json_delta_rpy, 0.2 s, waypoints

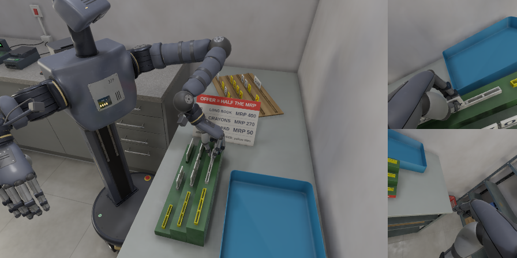R 369 -360 1155, 0 0 -100, 98 -17 0, 96, tips 15 -12 123, 21 106 124, 4 106 125, -13 107 122, -28 104 102. L 533 136 1007, 16 -16 -97, -85 -52 -5, 0, tips 15 -39 125, 24 -53 126, 6 -54 125, -10 -42 56, -22 -42 51. Base. Camera 884 -344 1641, -51 55 -66, 74 67 -1

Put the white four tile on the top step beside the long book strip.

{"right": {"position": {"x": 0.0, "y": 0.2, "z": 0.1}, "thumb": {"thumb_x": -0.1, "thumb_y": 0.0, "thumb_z": 0.0}}, "left": {"position": {"x": 0.1, "y": 0.9, "z": -1.1}, "thumb": {"thumb_x": 0.0, "thumb_y": 1.0, "thumb_z": 0.0}, "index": {"index_x": 0.0, "index_y": -2.0, "index_z": 0.0}, "middle": {"middle_x": 0.0, "middle_y": -1.0, "middle_z": 0.0}, "ring": {"ring_x": -0.1, "ring_y": -0.2, "ring_z": -0.2}, "little": {"little_x": 0.4, "little_y": 0.0, "little_z": -0.1}}}
